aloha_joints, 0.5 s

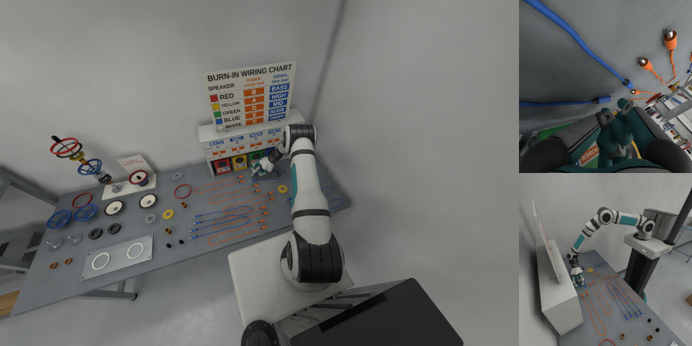R joints 19 72 73 47 56 -125, 657 -44 14, 7 62 -78, 30 73 61, 45, tips 0 34 67, -11 14 90, 17 23 146, -17 23 146, 17 5 83. Torso joints 780. Base. Camera 14 161 919, 57 -20 -80, -33 -94 0
[0.334, 1.253, 1.277, 0.827, 0.979, -2.178, 0.28, 0.000, 0.034, 0.067, -0.011, 0.014, 0.090, 0.017, 0.023, 0.146, -0.017, 0.023, 0.146, 0.017, 0.005, 0.083, 0.780, 0.000, 0.000, 0.000]

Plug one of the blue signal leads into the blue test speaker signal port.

[0.339, 1.119, 1.455, 0.946, 0.881, -2.364, 0.26, 0.000, 0.030, 0.098, 0.006, -0.002, 0.024, 0.017, 0.023, 0.146, -0.017, 0.023, 0.146, -0.005, 0.005, 0.020, 0.780, 0.000, 0.000, 0.000]
